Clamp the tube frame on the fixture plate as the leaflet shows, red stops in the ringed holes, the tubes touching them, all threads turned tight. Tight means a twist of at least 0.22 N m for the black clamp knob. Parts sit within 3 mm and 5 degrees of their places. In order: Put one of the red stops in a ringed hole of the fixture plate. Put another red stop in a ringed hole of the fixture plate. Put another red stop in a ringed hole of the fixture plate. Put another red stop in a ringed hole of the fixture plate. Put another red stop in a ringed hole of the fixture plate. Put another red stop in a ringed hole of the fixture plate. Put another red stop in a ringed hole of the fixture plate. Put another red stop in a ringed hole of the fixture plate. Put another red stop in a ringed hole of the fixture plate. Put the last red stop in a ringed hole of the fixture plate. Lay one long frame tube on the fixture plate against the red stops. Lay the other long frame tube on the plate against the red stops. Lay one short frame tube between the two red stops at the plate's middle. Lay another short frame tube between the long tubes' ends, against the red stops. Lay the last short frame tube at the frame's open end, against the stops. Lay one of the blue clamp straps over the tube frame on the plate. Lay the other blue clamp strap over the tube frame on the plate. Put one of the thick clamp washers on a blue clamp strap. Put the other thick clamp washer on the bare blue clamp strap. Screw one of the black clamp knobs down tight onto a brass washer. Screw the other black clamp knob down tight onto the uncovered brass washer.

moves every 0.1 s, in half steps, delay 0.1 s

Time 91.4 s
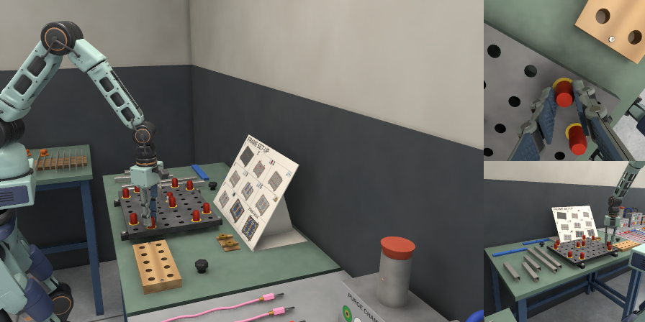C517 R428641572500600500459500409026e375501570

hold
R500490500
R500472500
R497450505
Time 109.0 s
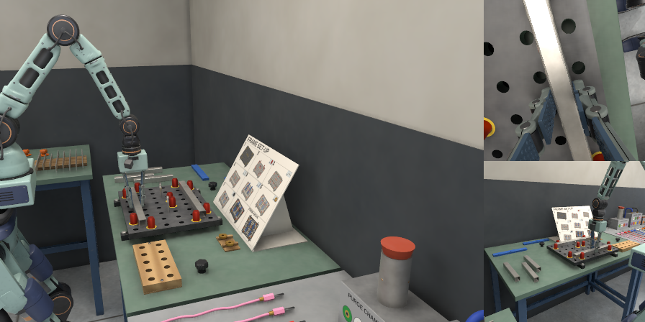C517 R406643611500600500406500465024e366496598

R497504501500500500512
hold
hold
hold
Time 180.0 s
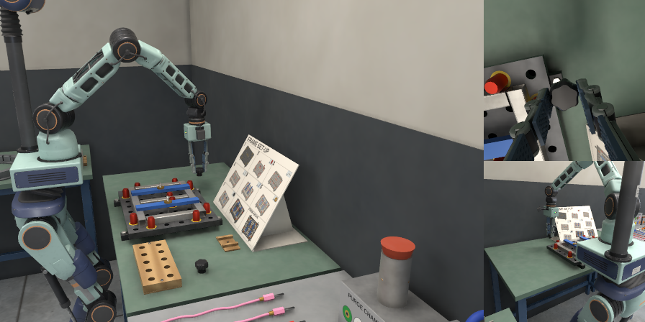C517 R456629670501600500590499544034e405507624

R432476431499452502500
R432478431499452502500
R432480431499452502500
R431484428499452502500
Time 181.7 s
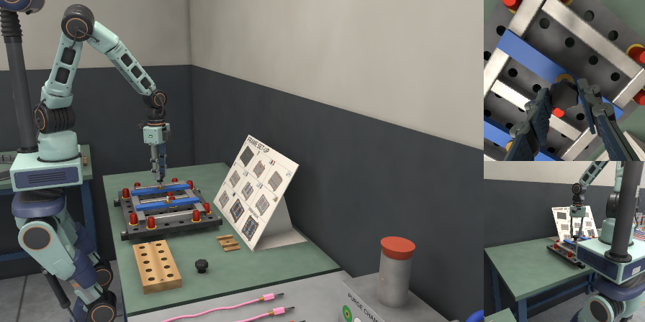C517 R424625637500600500532500595034e377490601

R500514500
R500514500
R500512500
R500510500
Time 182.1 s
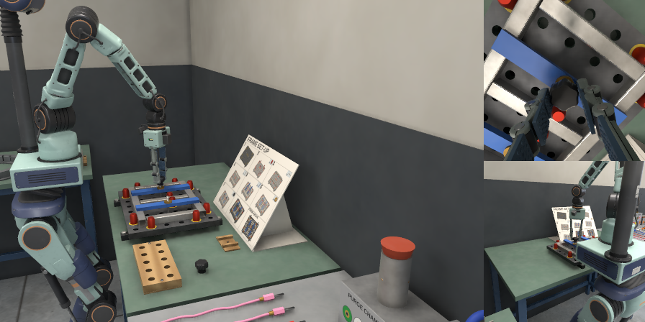C517 R424628638500600499532501595034e380491602

hold
hold
R500504500500548500500
R502504501501598498500
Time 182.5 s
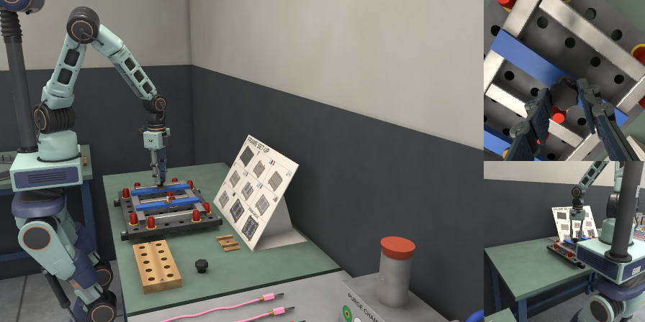C517 R424629637500600499533501595034e380492602

R502504501501616498500
R502504501501616498500
R502504501501618498500
R502504501501618498500
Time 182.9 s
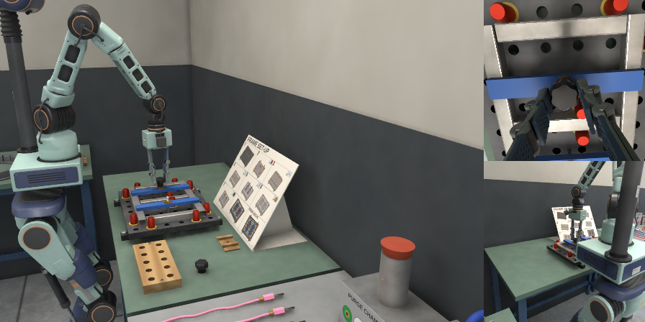C517 R424629637500600499590500543034e379489610

R502504501501618498500
R502504501501616498500e498496526
R502504501501616498500
R502504501501618498500
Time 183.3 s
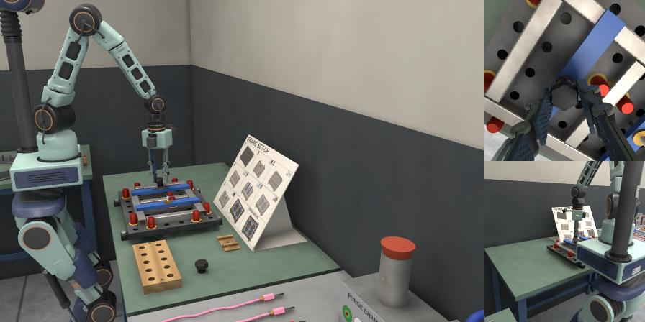C517 R423629637500600499590500457034e378487617

R502504501501618498500
R504504502501618498500
R504504502499618497500
R504504502499616497500
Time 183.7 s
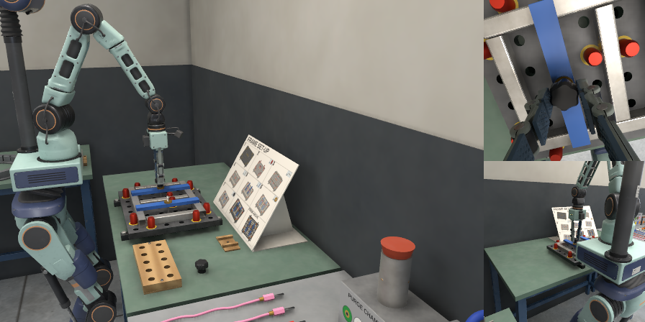C517 R423629637500600500524500403034e377486623

R502504501501618498500
R502504501501618498500
R502504501501616498500
R502504501501616498500
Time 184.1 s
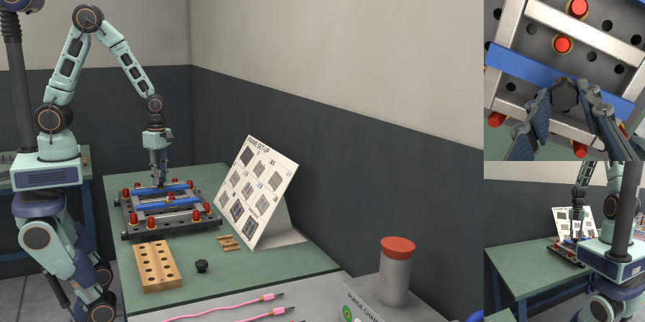C517 R423629637500600499440499420034e376486629

R502504501501618498500
R502504501501616498500
R502504501501616498500e499502520
R502504501501618498500
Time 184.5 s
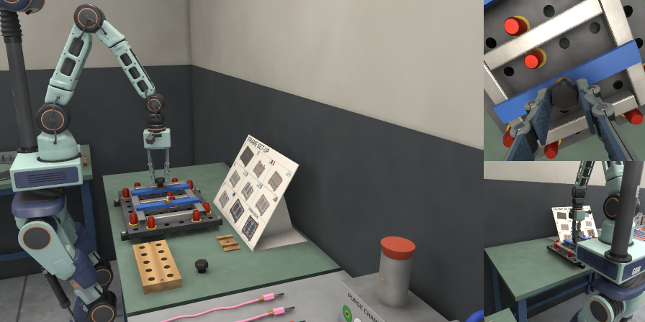C517 R423629637500600499400500495034e375486635

R502504501499618497500
R502504501499608497500
R502504501499570497500
hold
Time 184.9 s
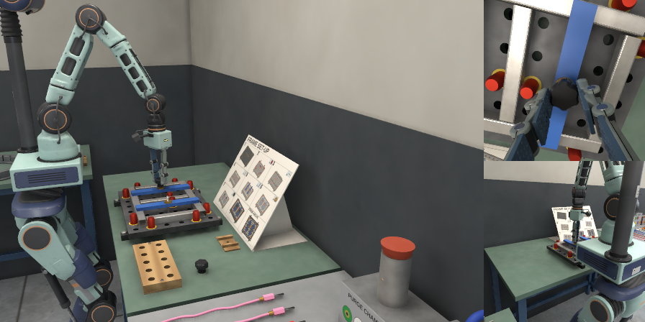C517 R423629637500600499431500572034e374487640

hold
hold
R502504501501500498512
hold
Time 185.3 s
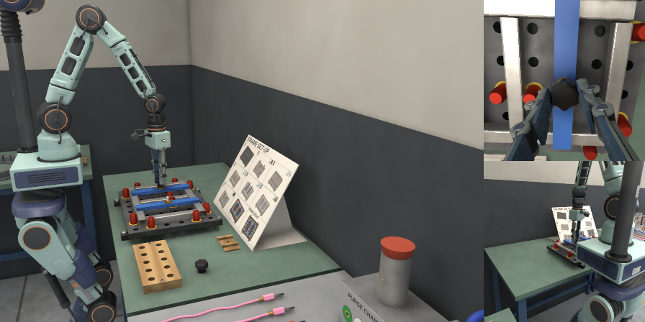C517 R423629637500600499439500580034e374487641

hold
hold
R500498500498474499500
R500500500498428499500
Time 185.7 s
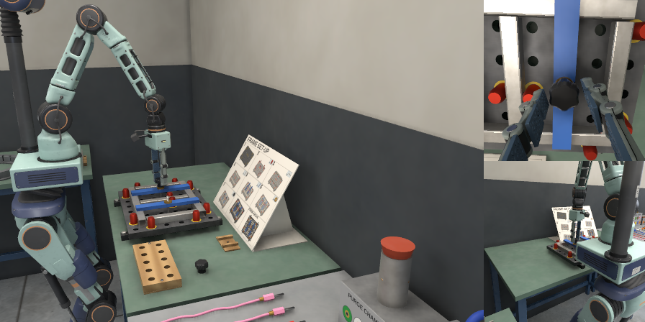C517 R424630637500600500439500580046e374487641

R500500500499396502500
R500500500499386502500
R502500501500384500500
R500500500500386500500
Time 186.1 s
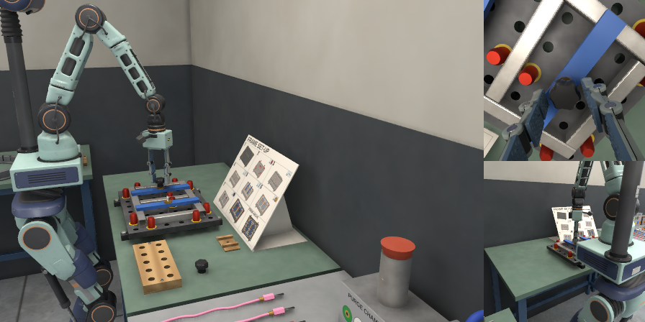C517 R424630637500600499402501522046e375487637

R500500500499384502500
R500500500499384502500
R500500500499386502500e506500467
R500500500500384500500
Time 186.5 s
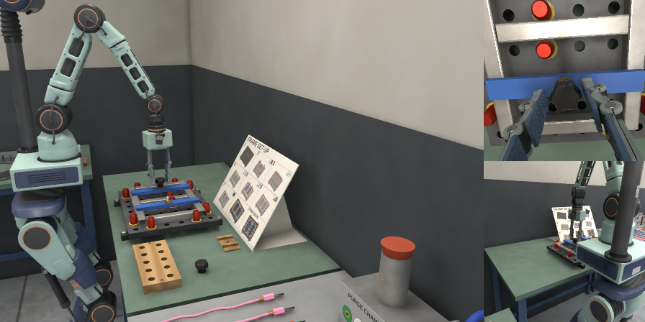C517 R424630638500600499421500439046e376486631

R501500498500384500500
R500500500499384502500
R500500500499384502500
R500500500499384502500
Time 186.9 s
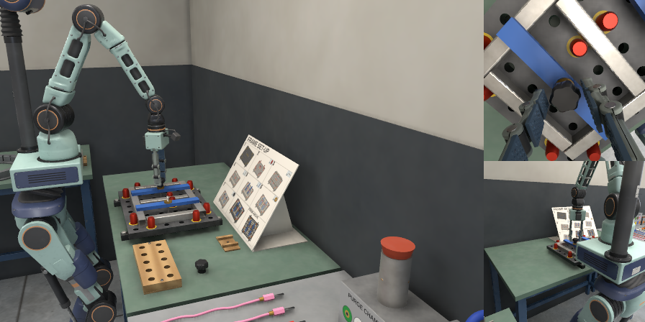C517 R424630638501600499497499400046e377486625

R498500499499386502500
R500502500500386500500
R500502500500386500500
R500500500499386502500
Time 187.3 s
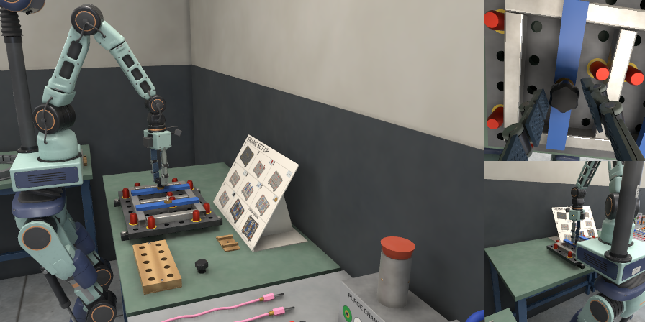C517 R424630638501600499576499435046e378487619

R500500500499384502500
R500500500500384500500e507508461
R498500499500384500500
R500500500499386502500
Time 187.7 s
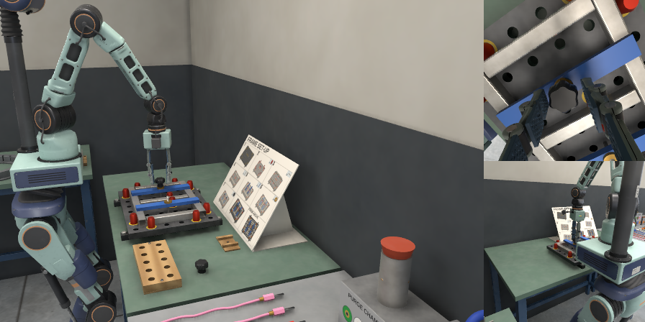C517 R424630638500600499598500517046e379489612

R500502500499386502500
R500500500500384500500
R498500499500410500500
R500500500500458500500
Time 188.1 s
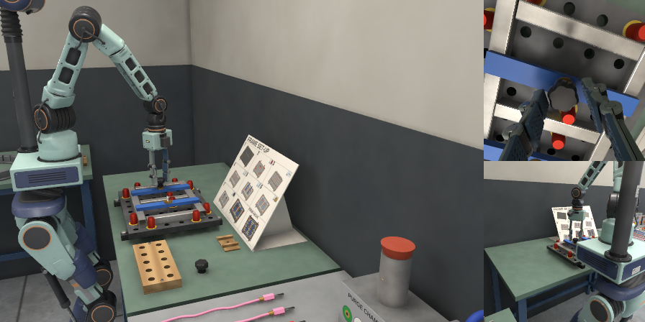C517 R424630638500600499549500587046e381491603

hold
R500500500500500500500
hold
R500500500500500500460
R500500500500500500460
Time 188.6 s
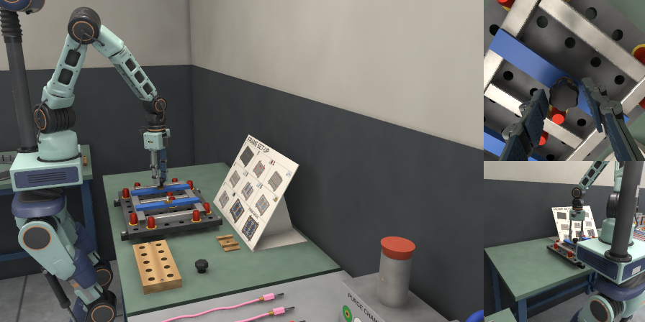C517 R424630637501600499532500595046e381492602

R500500500500502500460
R500500500500502500462
R500500500500500500500
hold
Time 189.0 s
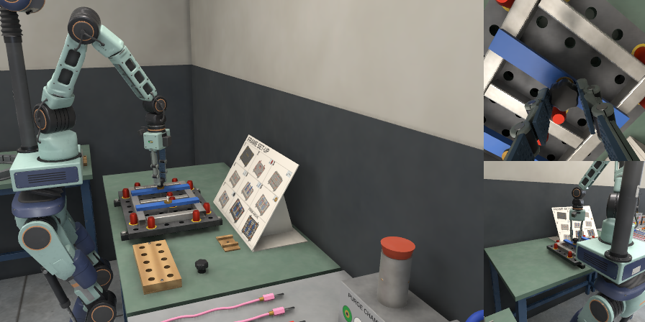C517 R424630637501600499533500595034e381492602

R500500500500526500500
R499500502500574500500
R499500502500606500500
R501500503501612498500
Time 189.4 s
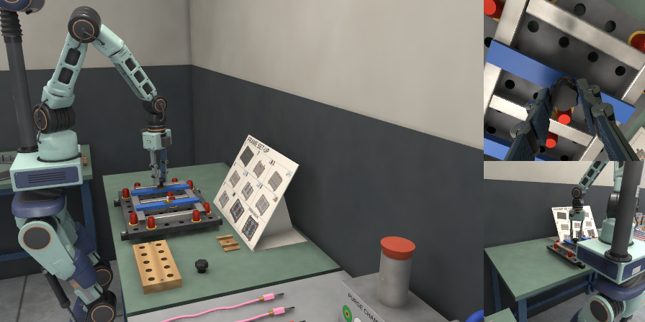C517 R424630637500600499556500583033e380491605

R501500503501616498500
R501500503501616498500
R501500503501614498500
R501500503501616498500e493494526
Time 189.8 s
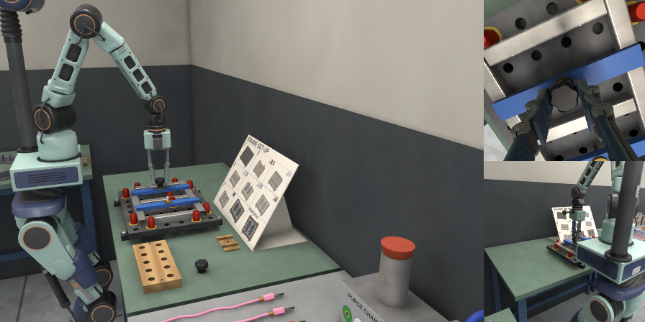C517 R424630637500600499599500510033e379488613

R503500504501616498500
R503500504500614496500
R503500504500614496500
R504500502499616497500
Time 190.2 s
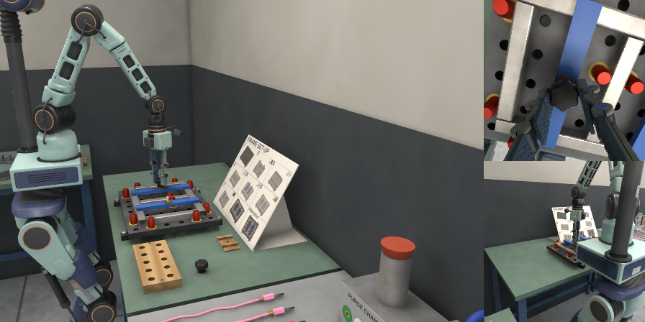C517 R423630637499600499571500430033e378487619

R504500502499616497500
R504500502499614497500
R504500502499616497500
R504500502499618497500
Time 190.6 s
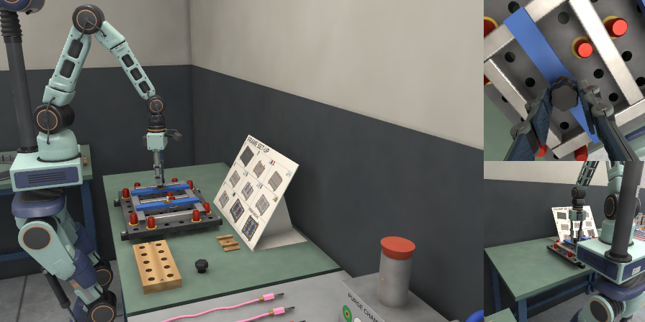C517 R423630637499600500502500400033e377487625

R504500502499616497500
R504500502499616497500
R504500502499614497500
R504500502499614497500
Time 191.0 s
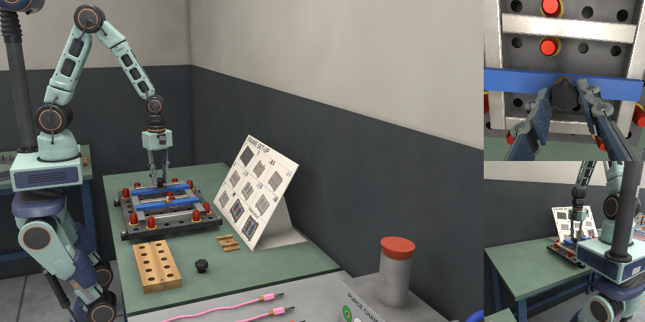C517 R423630637500600500423500436033e376486631

R502500501499614497500e496500521
R502500501499616497500
R502500501499618497500
R502500501499614497500
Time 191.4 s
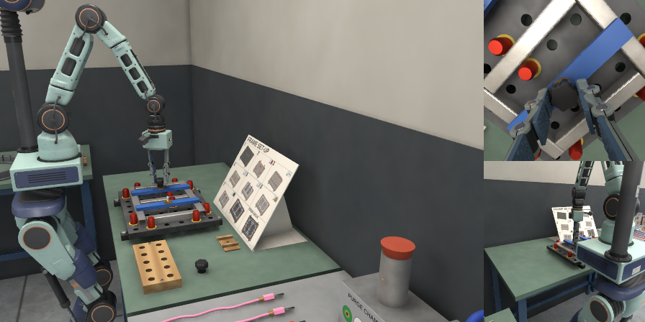C517 R423630637500600500404500529033e375487636

R502500501499588497500
R502500501499542497500
hold
hold
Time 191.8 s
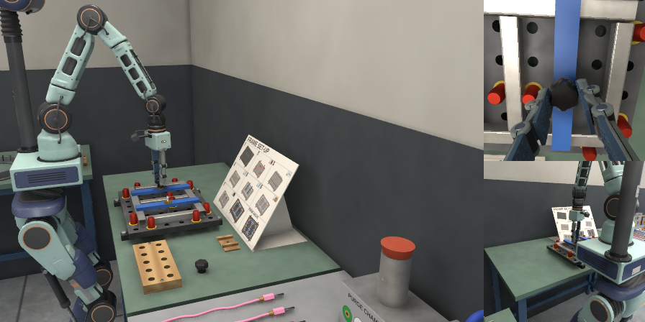C517 R424630637500600500439500580033e375487641

R502500501499500497512
hold
hold
hold
